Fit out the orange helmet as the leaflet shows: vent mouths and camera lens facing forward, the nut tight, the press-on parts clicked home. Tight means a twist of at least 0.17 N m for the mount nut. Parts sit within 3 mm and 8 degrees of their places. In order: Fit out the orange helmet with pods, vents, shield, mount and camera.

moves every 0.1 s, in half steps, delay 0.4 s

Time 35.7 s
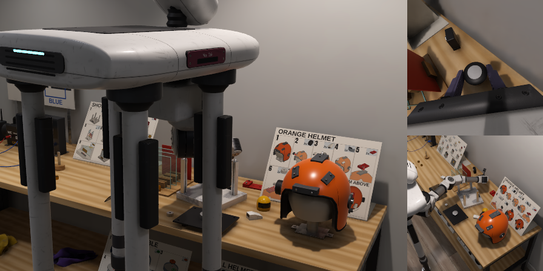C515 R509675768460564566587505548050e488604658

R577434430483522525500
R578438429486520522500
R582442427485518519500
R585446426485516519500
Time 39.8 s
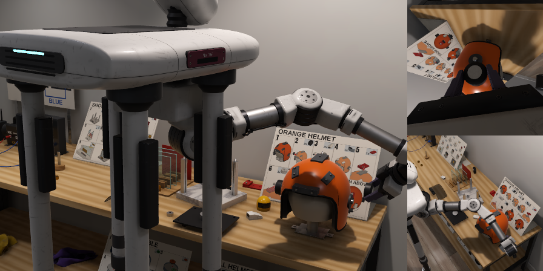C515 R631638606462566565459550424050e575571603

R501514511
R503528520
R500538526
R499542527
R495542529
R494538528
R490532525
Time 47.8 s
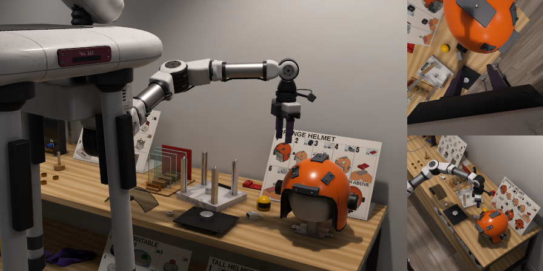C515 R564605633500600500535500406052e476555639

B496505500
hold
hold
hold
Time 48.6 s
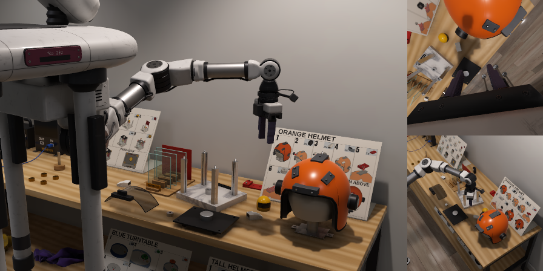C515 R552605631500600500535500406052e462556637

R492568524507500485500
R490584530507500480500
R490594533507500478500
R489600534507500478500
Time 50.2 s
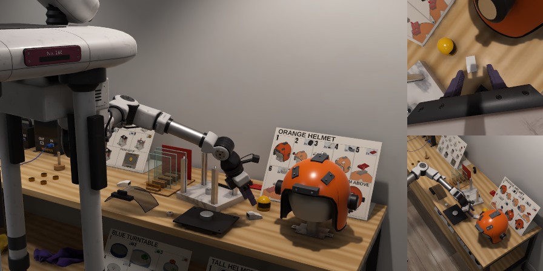C515 R544669653546587518535500406052e432587653

R500500500
R502502501
R507510508500502500500
R513520513500504500500
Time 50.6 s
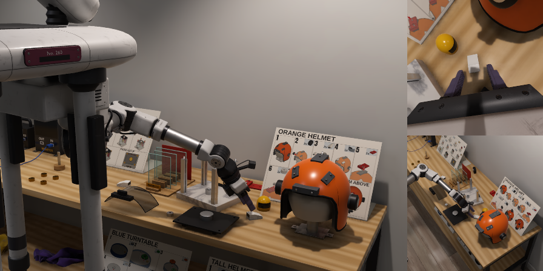C515 R544673655549585519536500407052e430592653

R519528512500504500500
R520532510500504500500
R518530509
R515526507
R513522503
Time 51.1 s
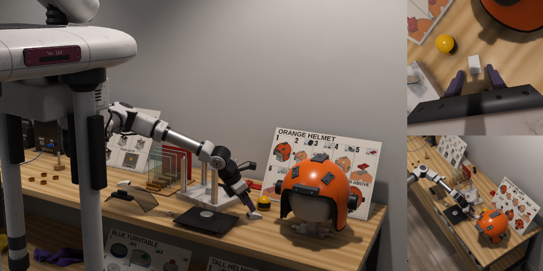C515 R545675657549585518534500406052e431594653

R509516505
hold
R501502498
R501500498500500500460
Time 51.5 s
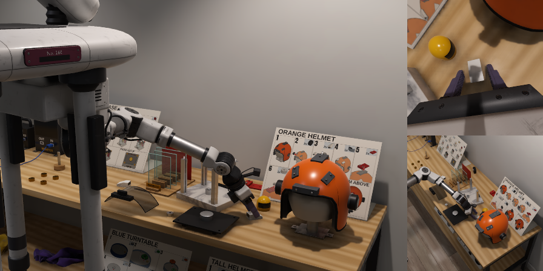C515 R549682658550585517532500405052e436598652

R500500500500500500460
R500502500500500500460
hold
R500500500
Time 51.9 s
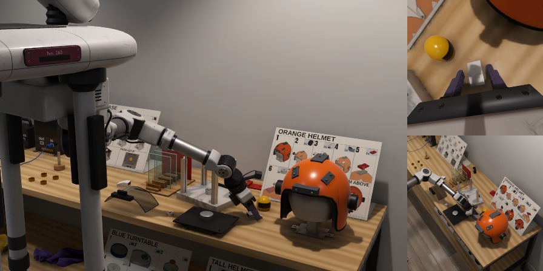C515 R551684659550585517533500405052e437599651

R502498501500500500462
hold
R500500500
hold
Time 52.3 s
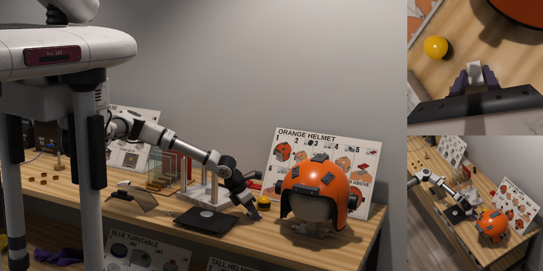C515 R551684659550585517532500405031e437600651

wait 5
R500480500
R500456497502498501500
R499432494508492503500e499450504
R499418489514486505500e513436503
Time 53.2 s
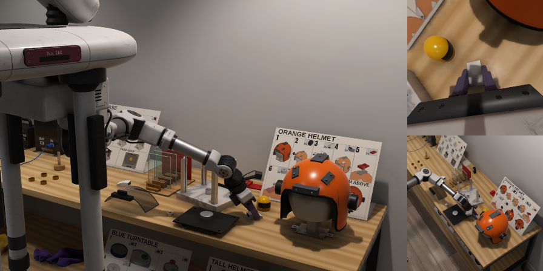C515 R551684659550585517532500405029e437600651

R498408473516482512500e525428497
R499402456515478517500e544426489
R504398442515478517500e557424481
R510404432515480517500e566430473
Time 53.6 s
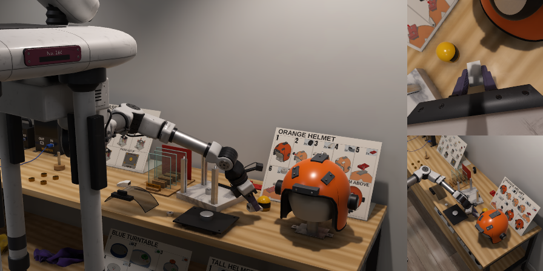C515 R550676658549585520535503406029e437594652

R519408426516482512500e575434465
R526412424518482509500
R534418420522484504500
R545424419526486502500
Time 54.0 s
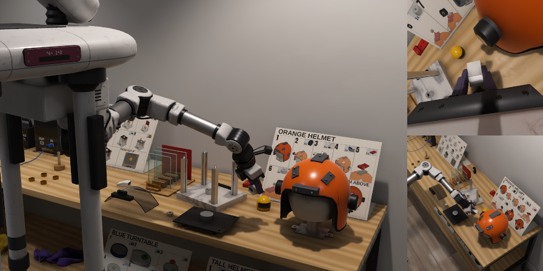C515 R550655650536586536547517413029e444578650

R556434417530488498500
R566442417532488494500
R575454419533488493500
R581464421535490491500
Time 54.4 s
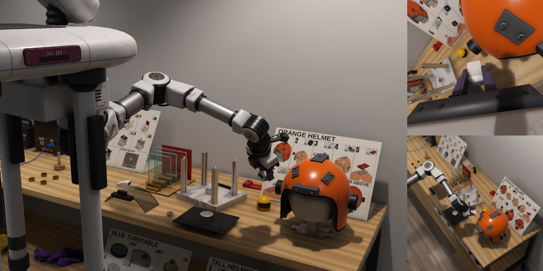C515 R556634631525580554557533425029e460566641

R586478425535492491500
R588490429530492493500
R582502439526492495500
R572510449521492496500
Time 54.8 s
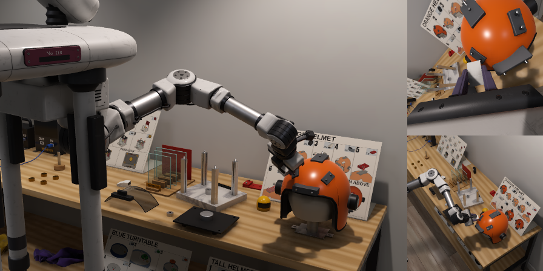C515 R571622614522564573565547440029e483561624

R558512461517494498500
R542512472511496499500
R523508487506500499500
hold
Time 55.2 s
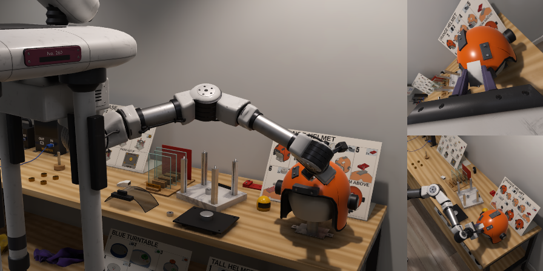C515 R588621599519547587571555455029e502568598

R500502503500500500500
hold
hold
R509498515
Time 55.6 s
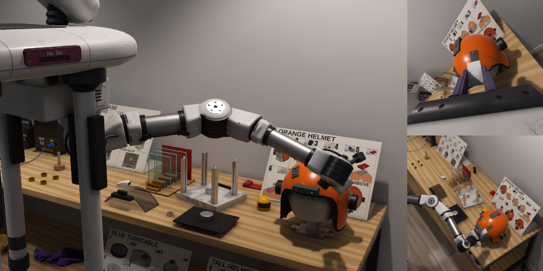C515 R596622594517540590573557461029e508576583

R520496530
R525496540
R524498541
R518502539
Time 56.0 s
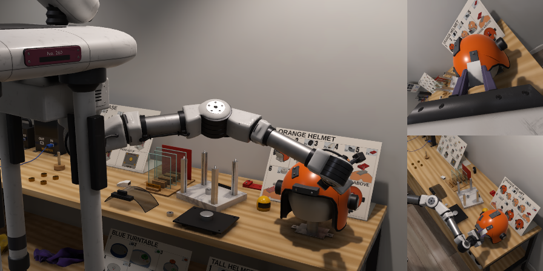C515 R596623594517540590573557461029e508576583

R512508534
R504510524
R499512517
R496512512
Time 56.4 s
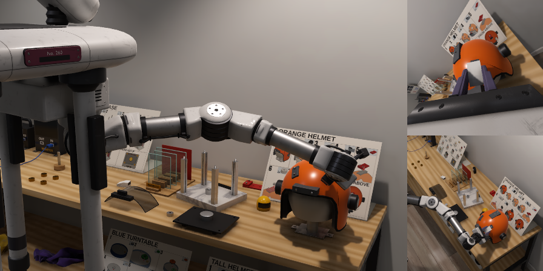C515 R601622602516541590573557461029e509578582

R497510510
R497510508
R497510508
R498510509
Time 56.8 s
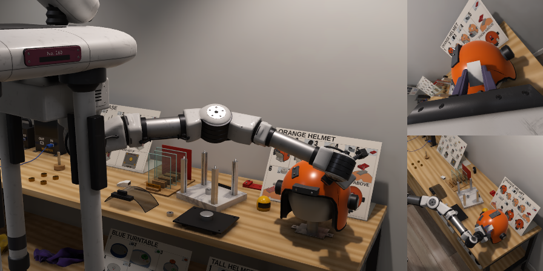C515 R602624607517540590573557461029e509580583

R496512512
R495518516
R493522520
R494522518
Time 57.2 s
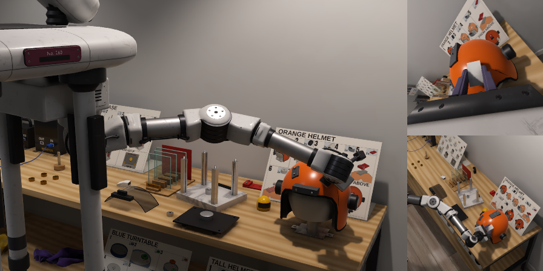C515 R601626609517540590573557461029e508581585

hold
hold
R497514510
R499506502
R500500500
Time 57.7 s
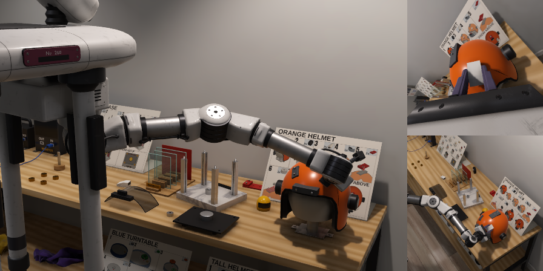C515 R601626609518540590573556461029e508581586

R500498497
hold
hold
hold
R499500502497498500523
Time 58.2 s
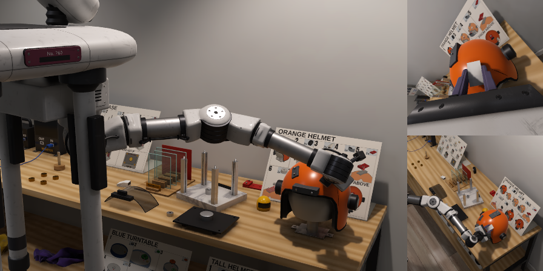C515 R601626609517540590573557461029e508581585

hold
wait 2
R500502500500500500500
R500502500
hold
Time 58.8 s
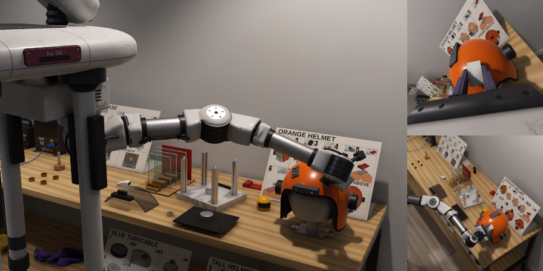C515 R601626609516540590573557461029e508581585

hold
R496492482
R491482463499500502500
R478478450490502510500
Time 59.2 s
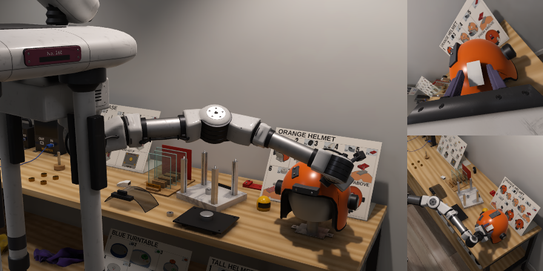C515 R601626609516540590573557461052e508581585

R462478458481506518500
R434484487472508524500
R411492517466508527500
R397500539466510527500
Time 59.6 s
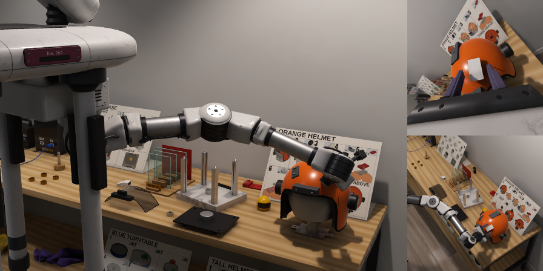C515 R600624604516542589572557460052e508579584

R393504551469510524500
R392508558471510521500
R394510562473510519500
R396512563474510518500
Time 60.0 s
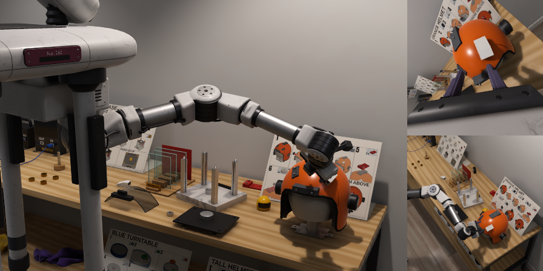C515 R585621603513561578558559444052e502569599

R397514565475510516500
R399516566478512516500
R399516569479512514500
R401518570480512513500
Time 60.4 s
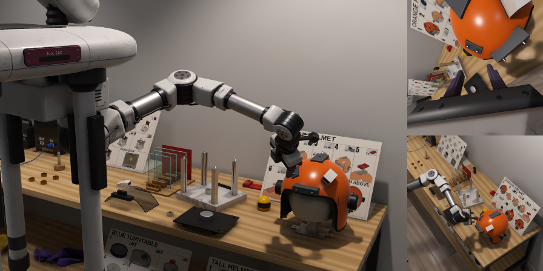C515 R562623615509577563545554428052e484561623

R402518568481512511500
R402520568483512509500
R403520570484514511500
R405522571485514509500
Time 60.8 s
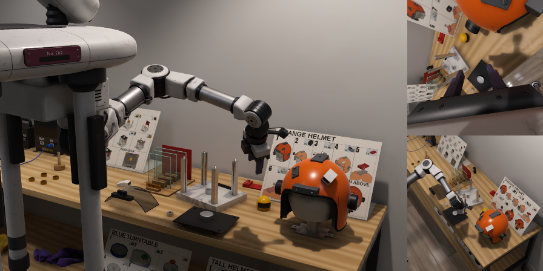C515 R541626629505587550532545417052e461559639

R406522569487514507500
R406522569487514507500
R408524570487514507500
R408526573488514506500
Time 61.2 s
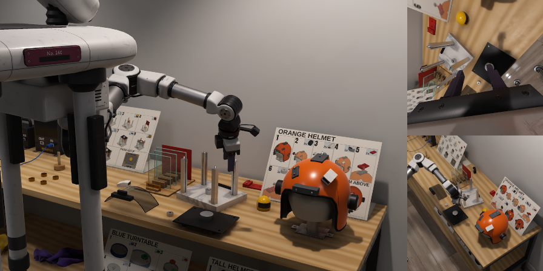C515 R520630644503592538520537409052e436560648

R408528573488514506500
R408528573491514505500
R409530572492514504500
R411530573492514504500
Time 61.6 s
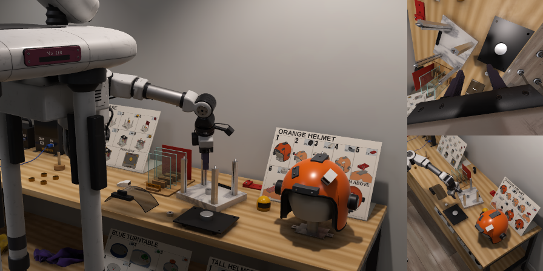C515 R501635659502596529509528404052e412564650

R411530573492514504500
R411534573492514504500
R413536574492516504500e455532486
R415536574493516502500e460538487
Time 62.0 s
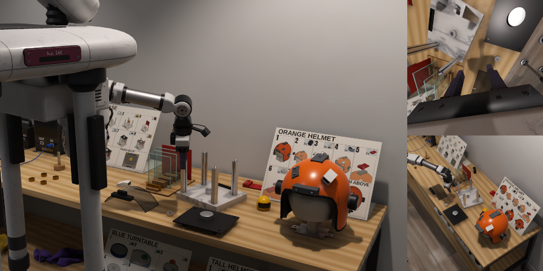C515 R481641675501598521498521402052e394568647

R414538572493514502500
R414540575493514502500
R417540575493514502500
R417542575493514502500
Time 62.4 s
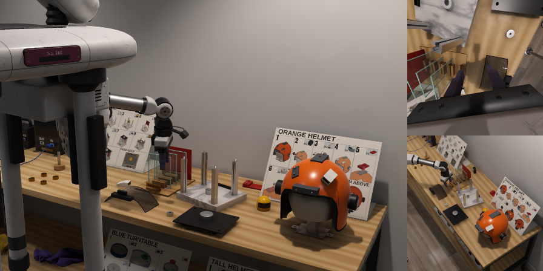C515 R463649691501599515486515402052e382574644

R418544573493514502500
R420544575493512502500
R424542573496512502500
R434540566496510502500
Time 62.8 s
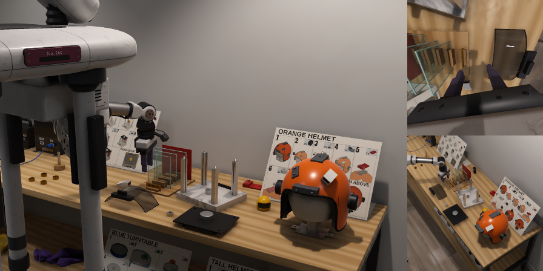C515 R445657707501600509476509403052e377581642

R443536557496508502500
R457530545496508502500
R467524533496506502500
R483512519
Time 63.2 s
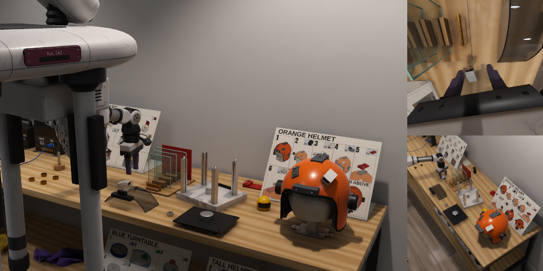C515 R428666723501600503467503406052e381589644

hold
hold
hold
R500518503500492500500
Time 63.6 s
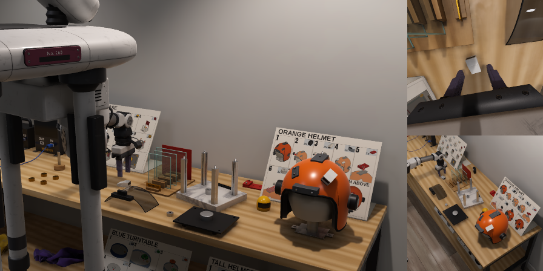C515 R419672732501600499462499407052e389596648

R502536504500484500500
R502546504500486500500
R502544501
R500536500
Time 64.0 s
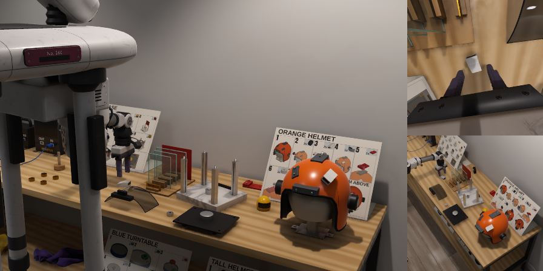C515 R419673732500600500463500407052e391596648

R500526500
R500514500
hold
hold
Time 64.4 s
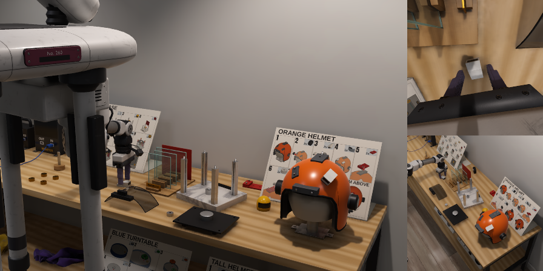C515 R419682733500600499470500405052e394601649

R502500501500500500460
R502500501500500500460
R503500500500500500460
R500500500500500500460
R500500500500500500468
